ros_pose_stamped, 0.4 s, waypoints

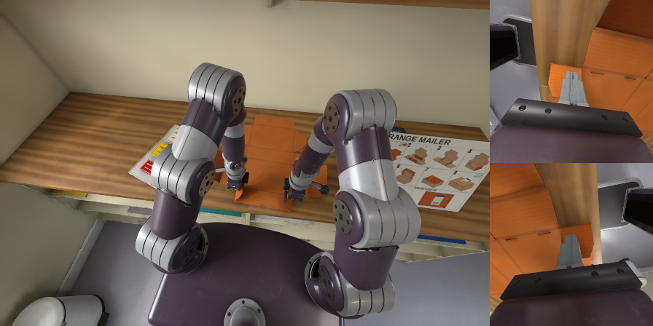R 345 -106 56, 1 0 -100, -100 -2 -1, 0. L 341 116 55, 1 1 -100, 100 2 1, 0. Base. Head 12 58. Camera 11 14 785, 52 11 -85, 21 -98 0
right_pose: {position: {x: 0.3454, y: -0.1057, z: 0.0559}, orientation: {x: -0.714, y: 0.700, z: -0.002, w: 0.002}}
right_gripper: {position: 0.0000}
left_pose: {position: {x: 0.3407, y: 0.1165, z: 0.0547}, orientation: {x: 0.702, y: 0.712, z: 0.006, w: 0.002}}
left_gripper: {position: 0.0000}
base: {forward: 0.0000, left: 0.0000, turn_left: 0.000}
head: {pan: 0.207, tilt: 1.006}

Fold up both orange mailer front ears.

right_pose: {position: {x: 0.3444, y: -0.0836, z: 0.0327}, orientation: {x: -0.714, y: 0.700, z: -0.001, w: 0.004}}
right_gripper: {position: 0.0001}
left_pose: {position: {x: 0.3415, y: 0.0950, z: 0.0321}, orientation: {x: 0.702, y: 0.712, z: 0.001, w: 0.002}}
left_gripper: {position: 0.0050}
base: {forward: 0.0002, left: 0.0002, turn_left: -0.001}
